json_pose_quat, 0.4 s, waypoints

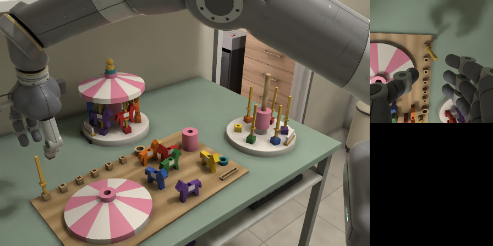R 814 35 186, 18 -10 -98, 87 -44 21, 42, tips 0 -34 176, 30 32 178, 0 31 178, -30 32 178. Base. Camera 273 569 635, 29 -82 -50, -94 -34 1
{"arm": {"position": [0.814, 0.035, 0.186], "rotation": [0.093, 0.848, 0.519, 0.052], "gripper": 0.042, "thumb": [0.000, -0.034, 0.176], "index": [0.030, 0.032, 0.178], "middle": [0.000, 0.031, 0.178], "ring": [-0.030, 0.032, 0.178]}, "base": [0.000, 0.000, 0.000]}

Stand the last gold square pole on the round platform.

{"arm": {"position": [0.828, 0.047, 0.179], "rotation": [0.095, 0.848, 0.518, 0.060]}, "base": [0.000, 0.000, 0.001]}
